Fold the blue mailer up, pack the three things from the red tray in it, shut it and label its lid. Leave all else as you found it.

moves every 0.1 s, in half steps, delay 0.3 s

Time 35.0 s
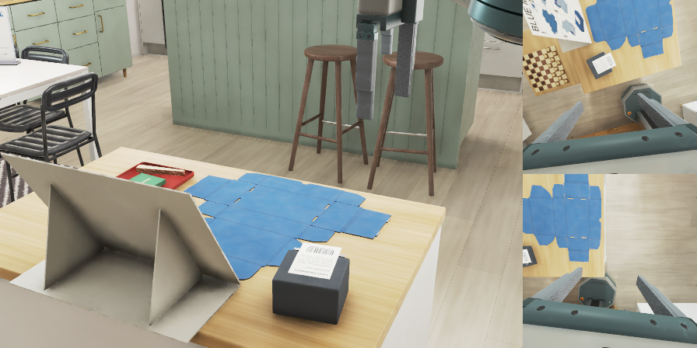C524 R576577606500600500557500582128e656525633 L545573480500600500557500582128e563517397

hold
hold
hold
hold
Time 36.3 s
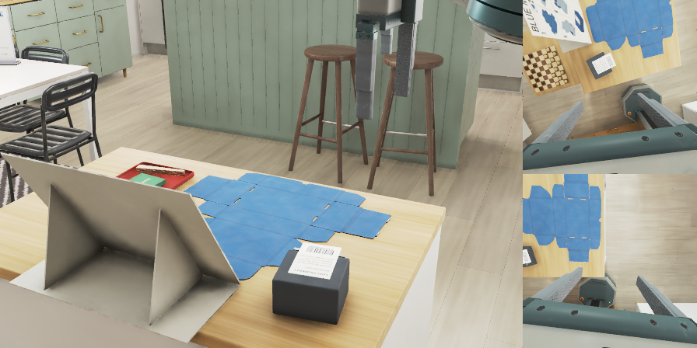C524 R576577607500600500557500582128e656525633 L545573480500600500557500582128e563517397

hold
hold
hold
B500502497
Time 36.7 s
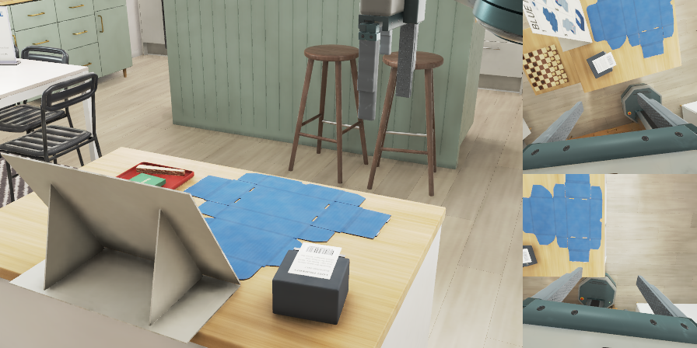C524 R576577606500600500556500583128e655525634 L546573479500600500556500583128e565517397

B500505494
hold
hold
hold
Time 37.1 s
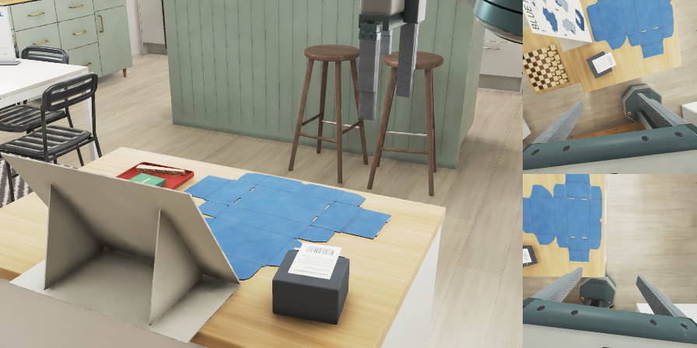C524 R576577607500600500557500582128e656525633 L546573480500600500557500582128e564517397

hold
hold
hold
hold
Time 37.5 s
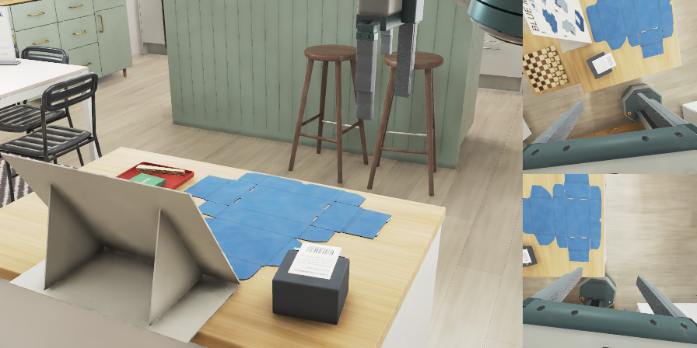C524 R576577606500600500557500582128e656525633 L545573480500600500557500582128e564517397

hold
hold
hold
hold
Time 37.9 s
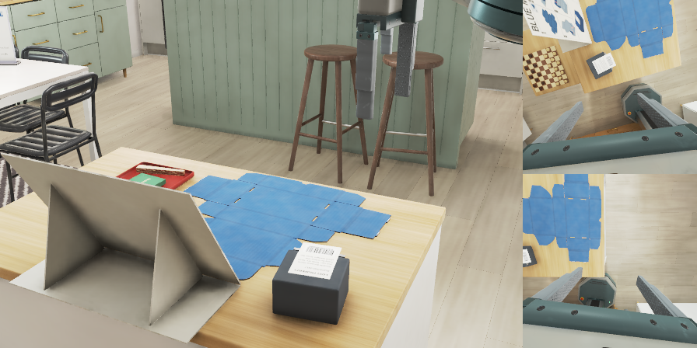C524 R576577606500600500557500582128e656525633 L545573480500600500557500582128e563517397

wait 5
B500498502
B501494505
B503490509
B504486512
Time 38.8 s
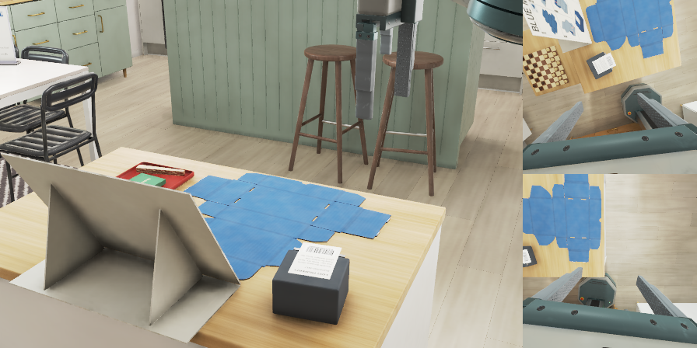C524 R576577607500600500557500582128e656525633 L545573480500600500557500582128e563517397

B505483515
B506479518
B507476521
B508472524
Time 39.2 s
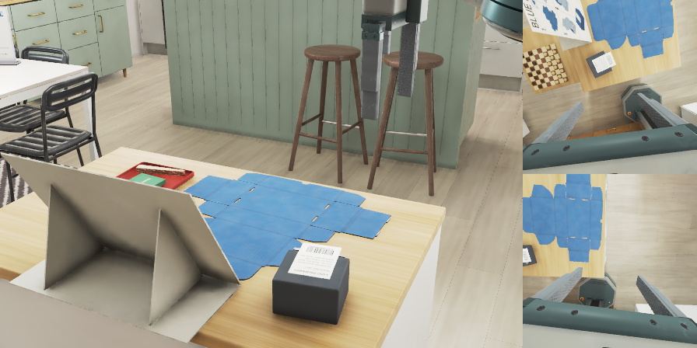C524 R574577607500600500554500584128e653525637 L547573480500600500554500584128e568517398

B509469527
B510465530
B511462533
B513459536
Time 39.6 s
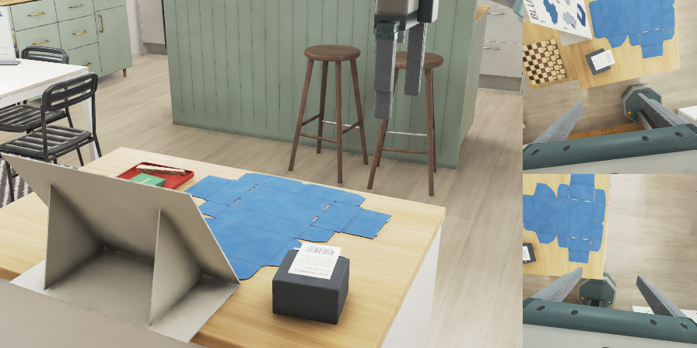C524 R570577609500600500548500587128e647525644 L552573480500600500549500587128e578517400

B514456538
B514453541
B515450544
B517447546
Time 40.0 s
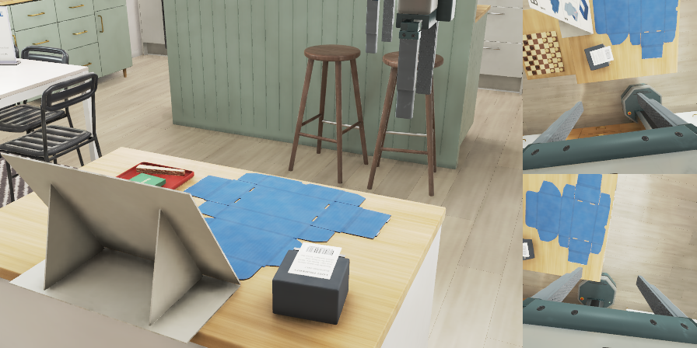C524 R564577612500600500539500592128e637525654 L559573481500600500540500592128e593517404

B518444548
B518442551
B519440553
B520438554
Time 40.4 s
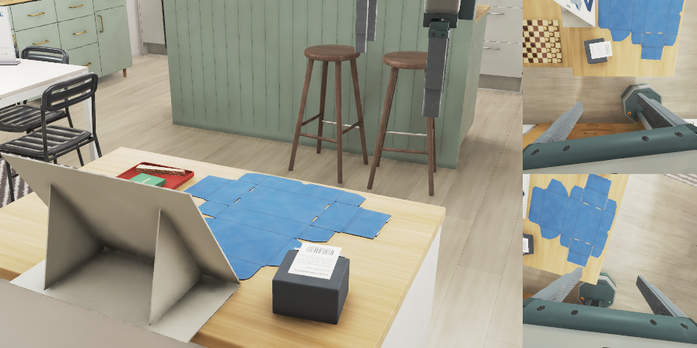C524 R556577614500600500527500596128e622525665 L568573484500600500527500596128e612517412

B521436556
B522434558
B522432560
B523430561
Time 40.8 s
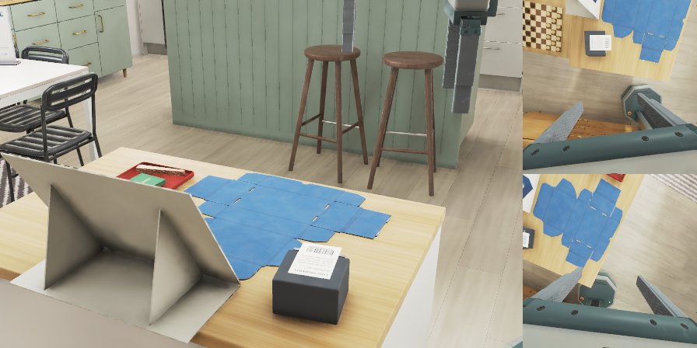C524 R547577615500600500514500599128e609525674 L576573488500600500514500599128e627517421

B523429563
B524428564
B524426565
B525425565
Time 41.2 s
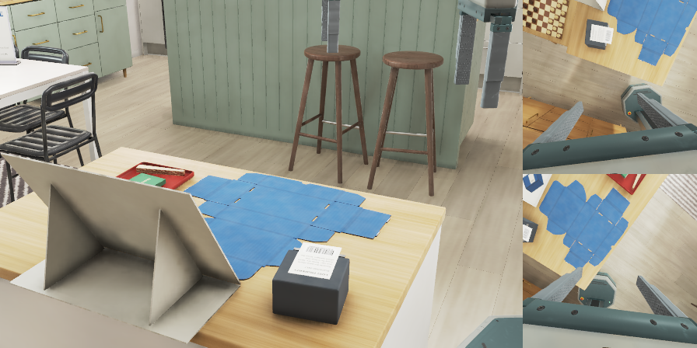C524 R534577615500600500494500600128e580525685 L587573496500600500495500600128e652517442

B525425566
B526424567
B526423568
B526423568
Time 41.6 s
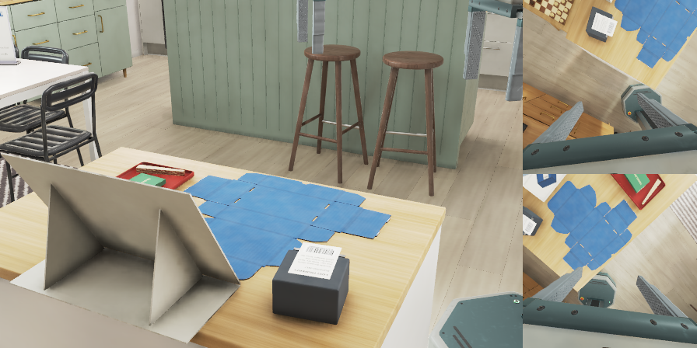C524 R523577612500600500478500598128e561525689 L595573504500600500478500598128e666518458

B526424567
B526424567
B525424567
B525424567
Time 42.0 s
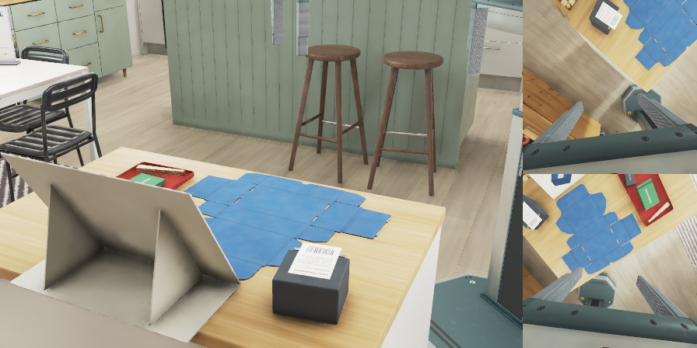C524 R510577607500600500457500591128e527525689 L604573516500600500458500591128e684518490

B525424567
B525425566
B525426565
B524427564
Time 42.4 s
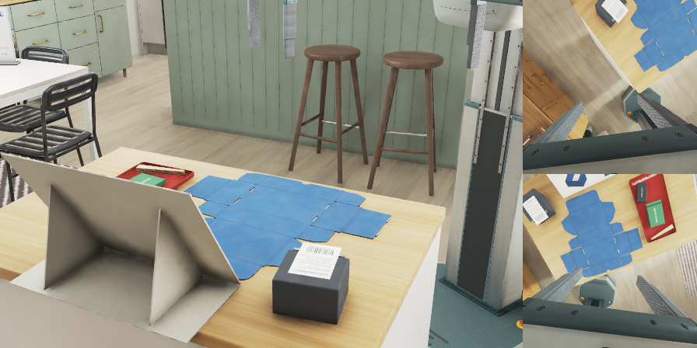C524 R500577600500600500443500582128e507525685 L608573527500600500443500582128e691518511

B524429563
B523430562
B523432560
B521433559
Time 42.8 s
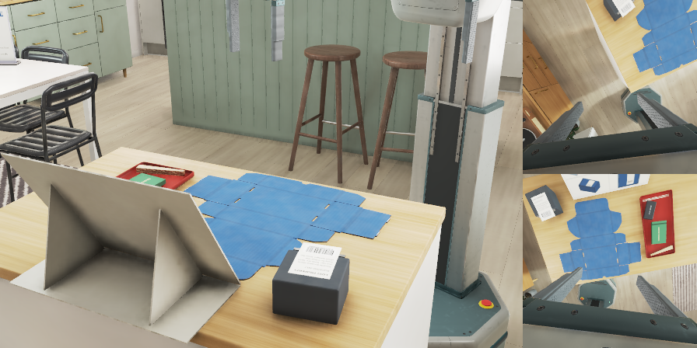C524 R490577590500600500427500568128e476525673 L611573541500600500427500569128e696518547

B521435557
B520437555
B520440553
B519442551
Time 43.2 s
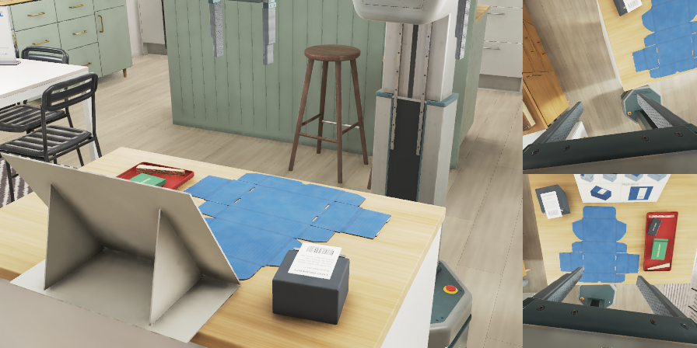C524 R484577581500600500417500555128e456525660 L612573552500600500417500555128e694518573

B518444549
B516446547
B515449544
B515452541
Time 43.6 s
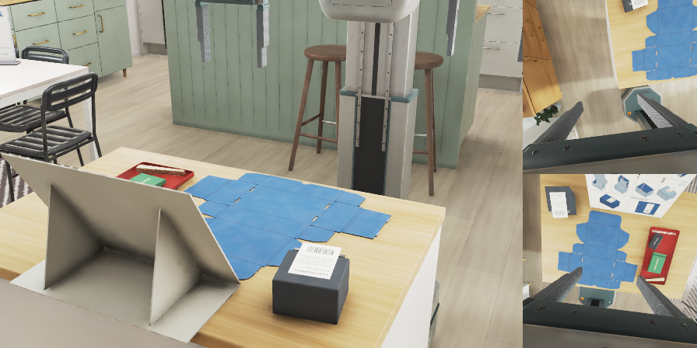C524 R480577571500600500409500542128e441525646 L610573562500600500409500542128e689518595

B514456539
B513459537
B512461534
B511464531
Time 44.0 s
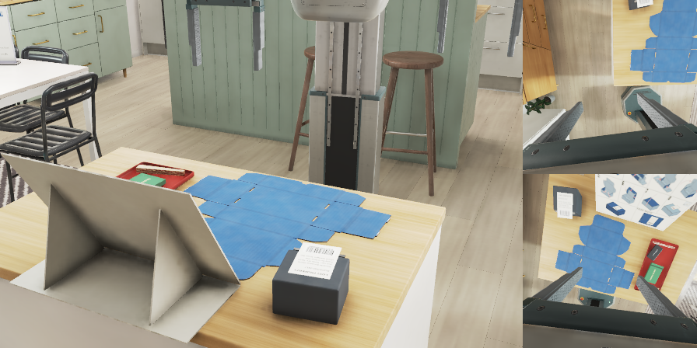C524 R477577564500600500405500531128e429525633 L608573571500600500405500531128e682517612

B509468528
B508472525
B507475522
B506478519
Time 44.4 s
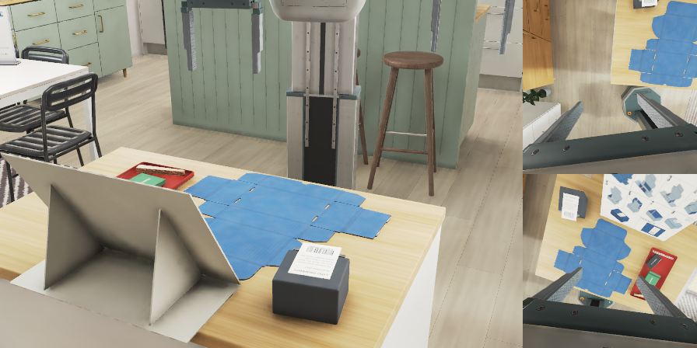C524 R476578558500600500402500522128e422525622 L606573576500600500403500522128e676518624

B505482515
B504486512
B503489509
B502493506
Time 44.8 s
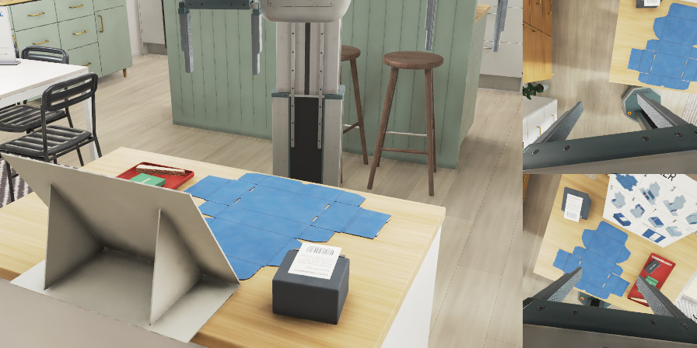C524 R476577555500600500401500517128e419525616 L604573580500600500401500517128e672517631

B501497503
hold
hold
R510500509501516487500
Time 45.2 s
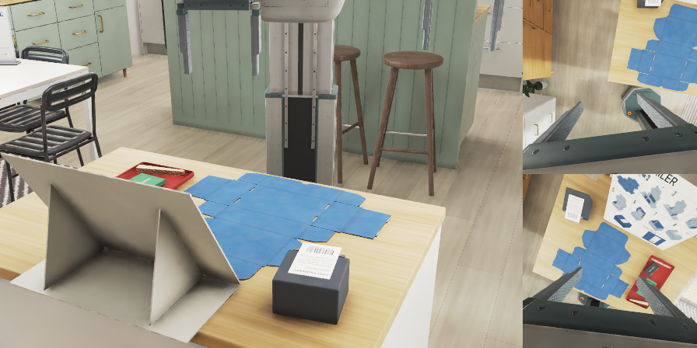C524 R476577553500600500401500515128e417525613 L603573581500600500401500515128e670517634

R520504514506534470500
R535504523513558450500
R545504528521574436500
R552496529531588430500
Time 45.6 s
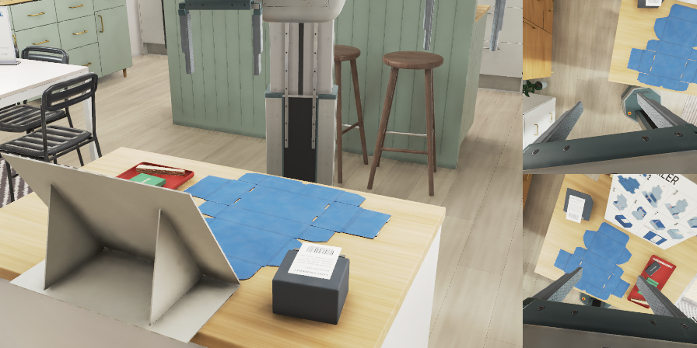C524 R478578553505600501402505521128e416526613 L604573581500600500401500515128e670517634

R554490529542594426500
R552484525552598424500
R549480522561600425500
R541476519572598425500
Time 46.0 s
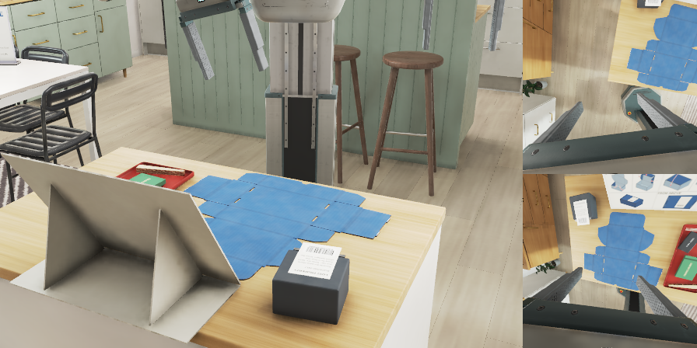C524 R484578557535594504421527556128e409534617 L603573581500600500401500515128e669517634

R535474514579596427500
R527474509588594428500
R521476505594592428500
R513478499603588429500
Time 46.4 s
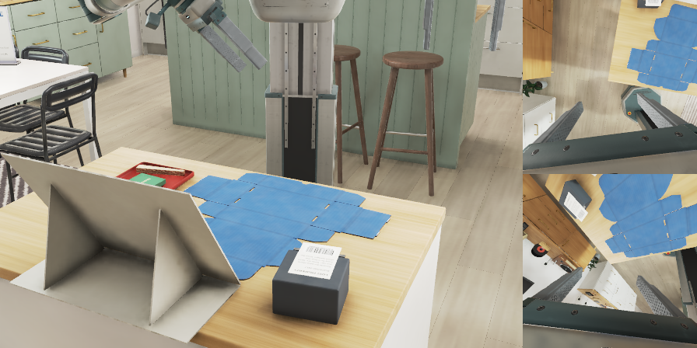C524 R493575560574567501481518597128e398552628 L604573581500600500401500515128e670518634

R506484498608584429500e460568575 L496500501
R497490493612580429500e459554573 L481506496500502500500
R492500490615578431500 L461516487500504500500
R485510489619574431500 L433530476500506500500
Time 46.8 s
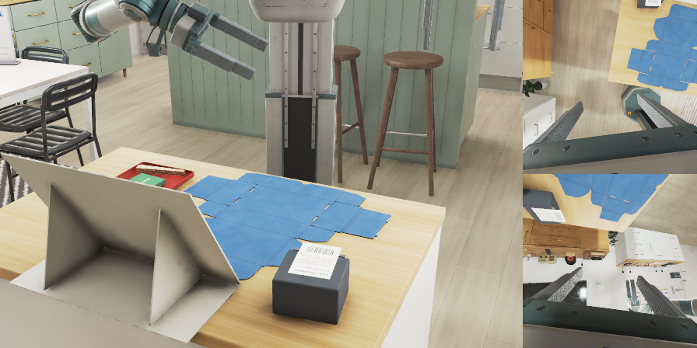C524 R496572560592538488527464589128e391564640 L604573581500600500401500515128e670518634

R481518488621572430500 L413542467500510500495
R476530488622568432500 L400552463501510502500
R473540491623566434500 L398554462501512502500
R474544493615560441500 L404552466499510503500
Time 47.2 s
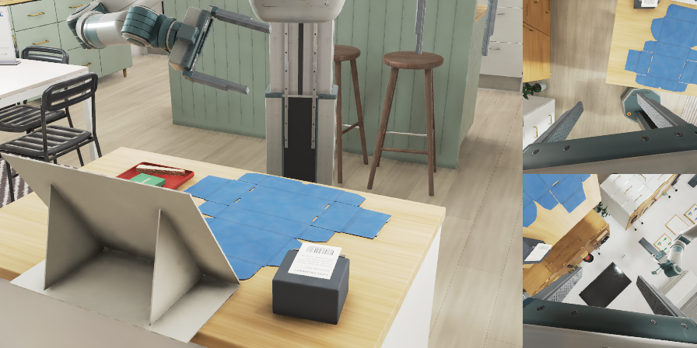C524 R494573558592518466530411534128e384569651 L596577578500600501402500518123e665518627

R473548497604556447500e473426495 L413548469499510503500e435516435
R473552502595552453500e477364468 L420548470499508503495e436516443
R472560504596554455500e490358457 L423548472499508503500
R466570507606560453500 L422550470498508501496
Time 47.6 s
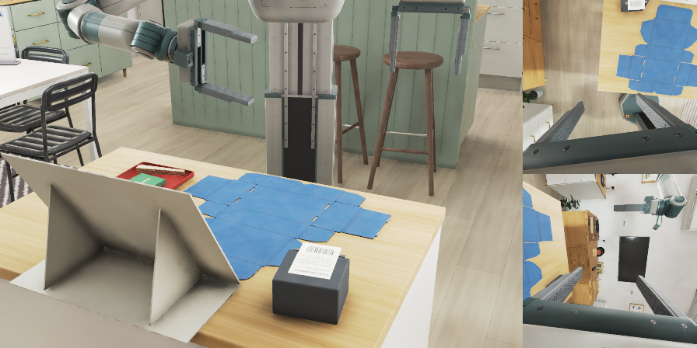C524 R491579556584516448503403474128e378562654 L582584572499600501403499523123e657521618

R453592507618568455500 L418556469498510501500
R449608511621574458500 L413562467499510503500
R450614521619576463500 L408568467499512503500
R455614532614578467500e550396434 L407574465499512503495e443532464
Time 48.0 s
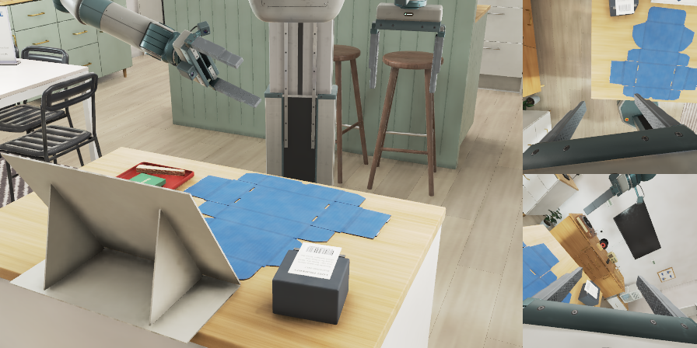C524 R489586557575525438471429436128e375545650 L570592568499600501404498527114e647523609

R456616541612580472500 L410578466499512503500e411542452
R456616549608582480500 L413580467499510503497
R457616555606586487500 L413584469500510500500
R454612560602588493500 L420586469498510501497
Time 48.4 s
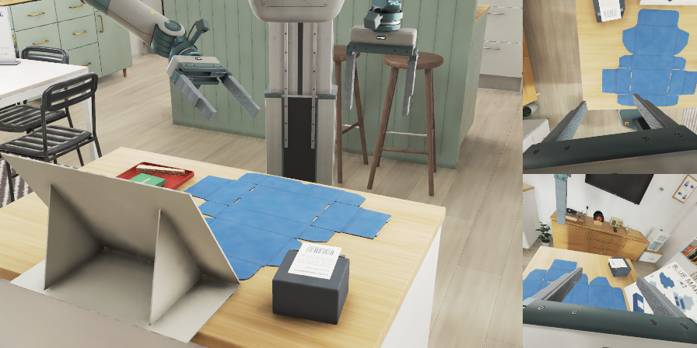C524 R480606560554555437428493431128e381524639 L554605561497600502406497534109e632530599

R457600561592586499500e623412412 L428584474498510501500
R461584560579578506500e626420420 L442576477499510503500
R466570558568570510500e626438426 L451570482499508503497
R468564557564570516500e598480441 L456570485499508503500
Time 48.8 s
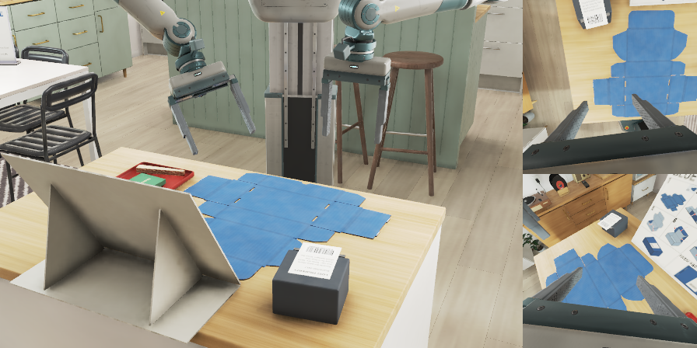C524 R473624569533583456406526477128e394511628 L541618556498600502408497539103e618538593

R468564562564574521500e559530458 L458574486498508501500
R471568565562572521500e525586471 L458582486498508501497
R480580555549552516500e497620486 L458594486498510501500
R491590538529530508482e482636498 L461604487499510503497e451538501
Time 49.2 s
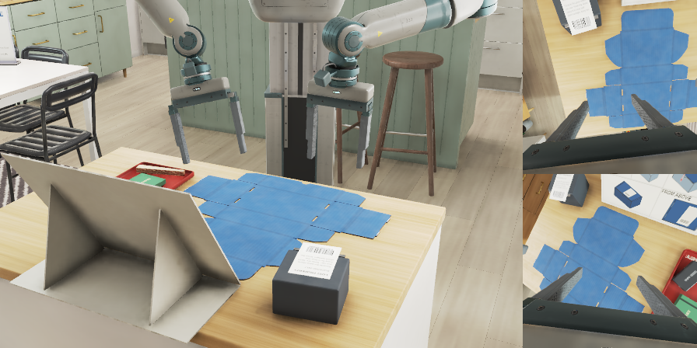C524 R467634576516596476404521519128e407505620 L534628553497600503410496543100e611543592

R496590519e481630507 L470606490e444562504
R499584509503504501479e485614510 L479600495498504501496
R501564504e491588510 L488584496
R501550504e495568508 L496566500
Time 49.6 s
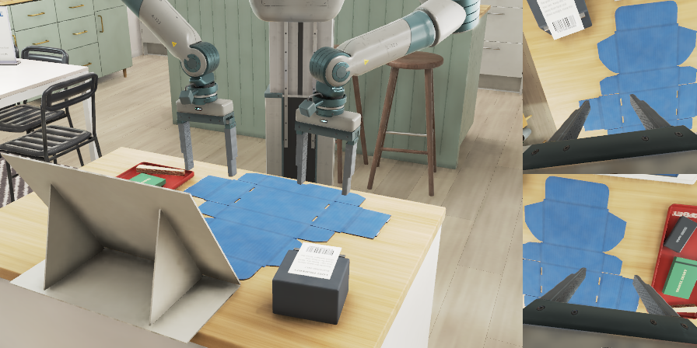C524 R464647583504600498412505548110e409519617 L528644551496600503412495547094e602550591

R501528502e495546508 L498542501
Re496526506
hold
R501500502
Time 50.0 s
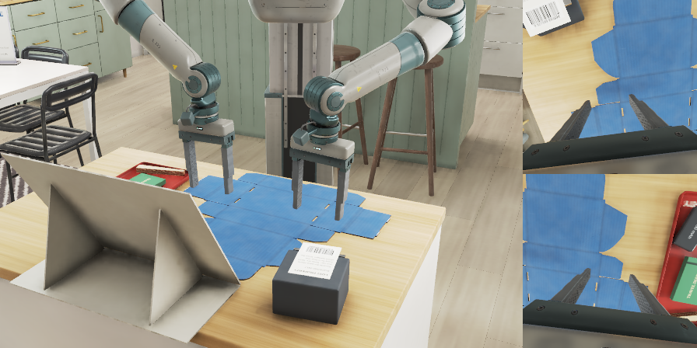C524 R464658584504600498413504548090e406536619 L526658550496600503413495548090e595560592

hold
hold
hold
hold
L501496504
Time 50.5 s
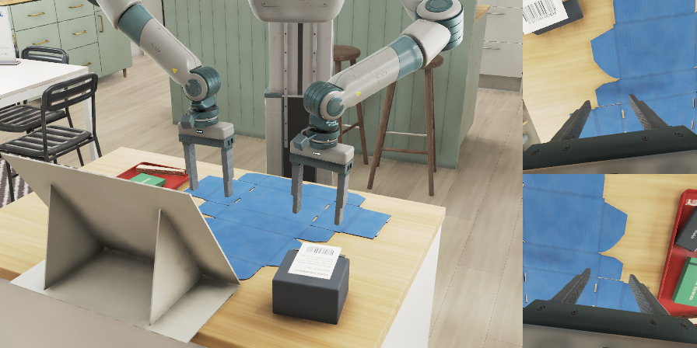C524 R464659584504600498413504548090e406537620 L526659550496600502413496548090e595560593

R501496504
L501494504
L501496504
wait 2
R504532499e504544505 L501534502
R507564495499498498500e511574506 L498564501
R507576495 L496576501
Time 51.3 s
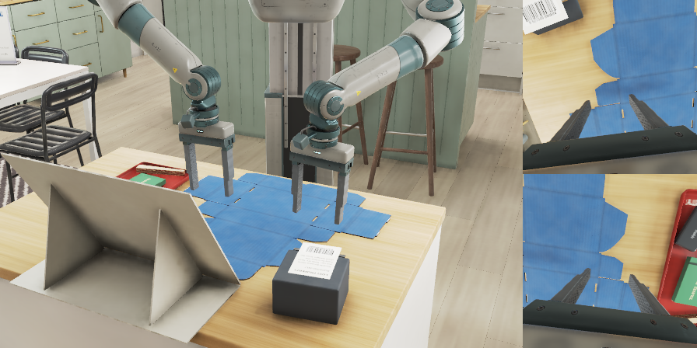C524 R464658584504600498413504548090e406537620 L526658550496600502413496548090e595560593

R505562496 L494560502
R503534497 L497534503
hold
hold
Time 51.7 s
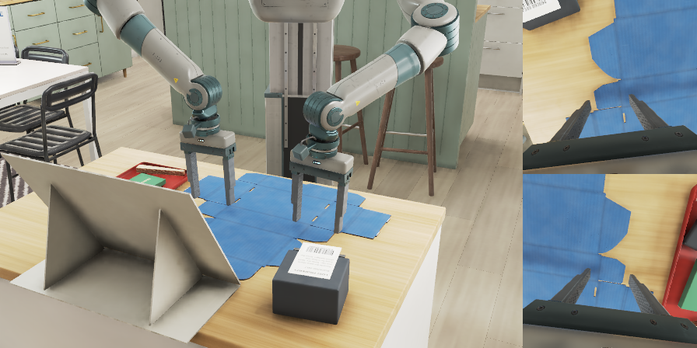C524 R465667583504600498412505548090e407547620 L525667550496600503413495548090e591566594

hold
R510506498 L492506507
R515502494 L487502511
R519500493 L483502513
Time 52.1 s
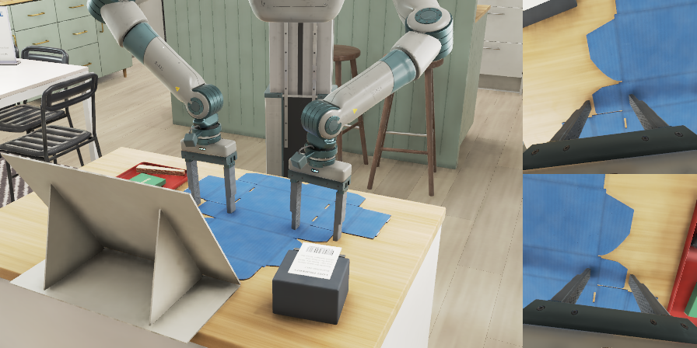C524 R465669582503600498412504548091e408548620 L525669550497600501412497548090e590567594

R519500493 L482500513
R516496496 L485498512501500504500
R512492498 L491494510
R510484498 L493486509
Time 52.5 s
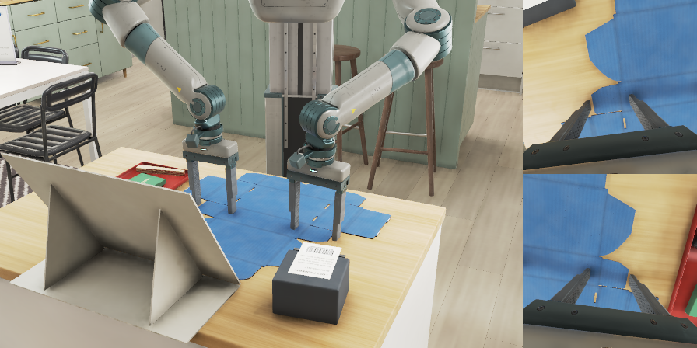C524 R466669582503600499412503548091e410548619 L524669550497600501412497548090e589567594

R510476498 L493476509
R512464498496500495500 L488466509502500506500
R516458496495500491500 L486458509505500509500
R517452494492500484500 L483452511508500516500
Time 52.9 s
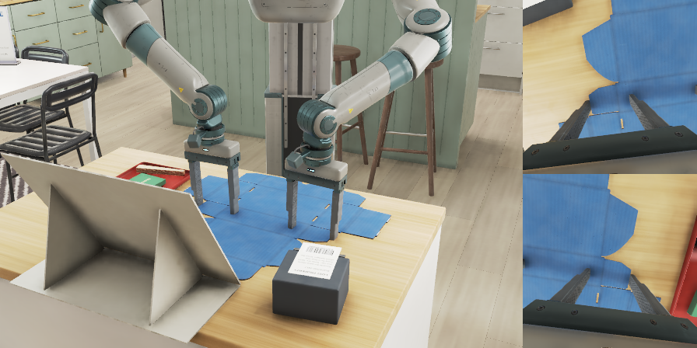C524 R467669581503600499412503548092e410548619 L523669551497600502412497548092e590567594

R519448493487500477492e455478523 L483448511513500523492
R521450492482500468500e441482535 L482450513517500532500
R524452491479500463481e431492548 L477452517521500537486
R530460489478500459500e434508551 L473462519522500541500
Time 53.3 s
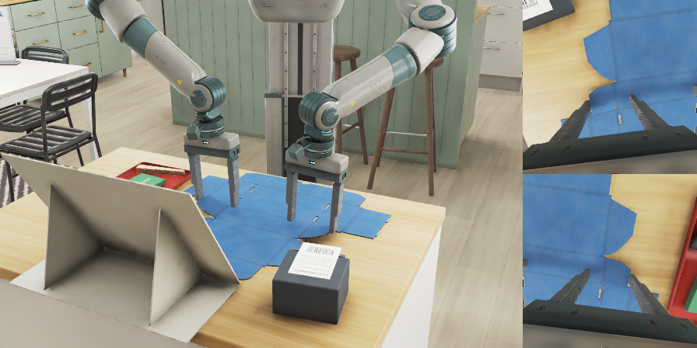C524 R468663581507600496413508548092e405544621 L522663551493600504412492548091e594564594

R540470482477498455483 L462476525525502544484
R543488479477500455500 L461492526525500542500
R549508477478500459485 L455510528524500540485
R549528477483500468500 L455530528518500532500
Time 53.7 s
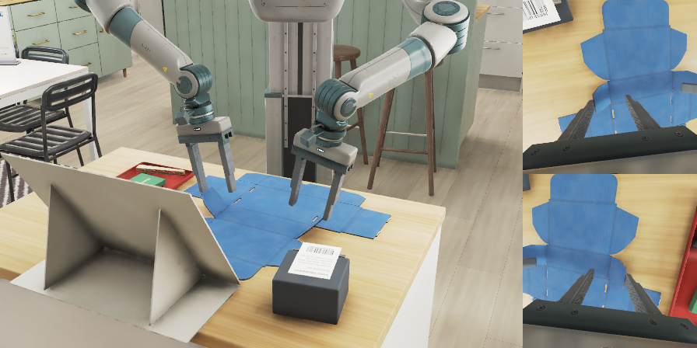C524 R469655580522597487415526547063e394541628 L521654552477597512415474546062e600564595

R543546479490500478491 L457546527513500523491
R537566484 L462566525
R537554479 L461560521e468536512
R532542488 L471544520
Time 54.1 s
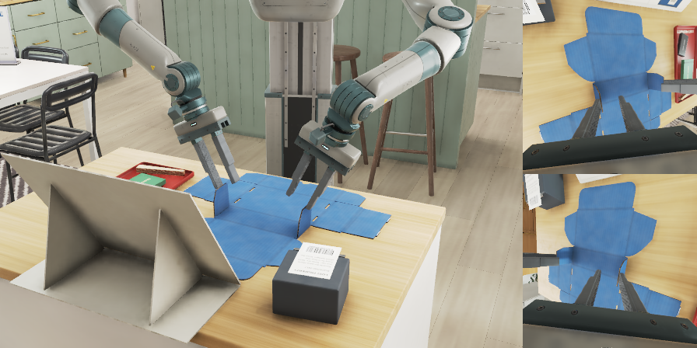C524 R477652576541588477422547542033e391548632 L514651556459589522422454542032e600570597

R523542498e533532485 L480542520
R515532501 L490532514
R507518502500500500497 L496518506500500500497
R499488503 L502488499
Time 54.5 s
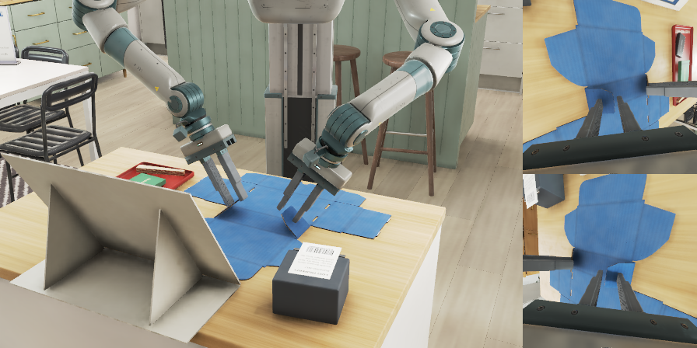C524 R481661573544587477424550542034e395554631 L509661558456586524424450541034e597574599

R493462505 L507462497
R479438512 L522440490
R464428524 L541428484
R461440549502500506500e454454526 L562440494495500493500
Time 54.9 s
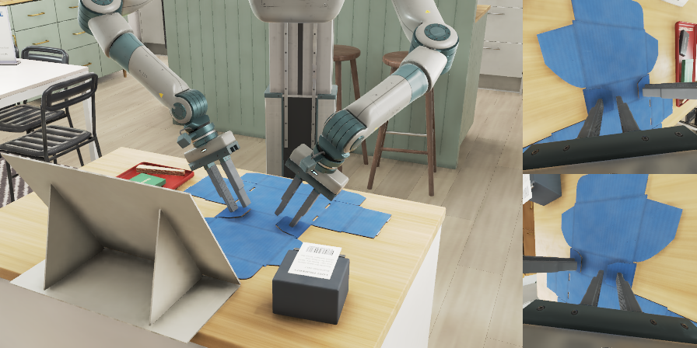C524 R482664573544587476424550541031e397555630 L508664559456587524424450541031e595575599

R464460569507500512515e464462522 L578460509493500488514
R481482597512500521500e481476512 L592480533488500479500
R499496616514500527520e497488499 L601494558486500473532
R515506629516500530500 L601504579485500472500
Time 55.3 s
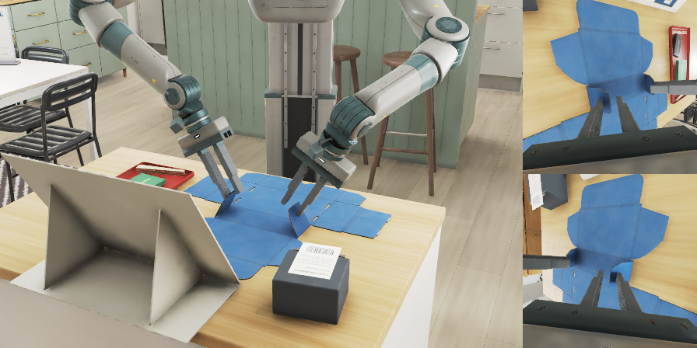C524 R477654577543587476423549542033e389548635 L514655557457587523423451542031e604570598

R527510633517500532519 L598508593484500470520e584468519
R535516632518500532500 L592514602484500470500e572474520
R540520628518500532505 L586520607484502470505
R543526618518500530500 L577526601487502471500
